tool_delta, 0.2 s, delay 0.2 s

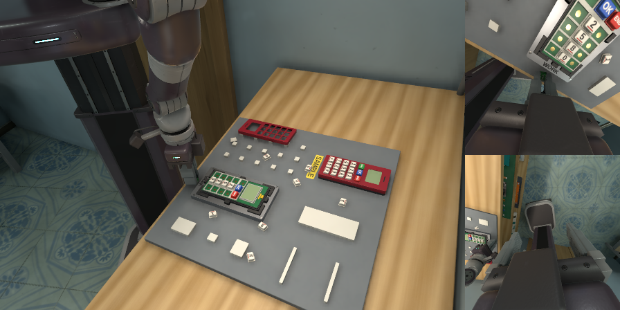R -501 286 377, 0 100 0, -100 0 1, 94. L -163 544 540, 0 100 1, -7 1 -100, 10. Base. Camera 572, -8 67 74, 99 12 0

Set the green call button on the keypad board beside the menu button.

R500500500500500500500 L505501469500500509498 B500500500
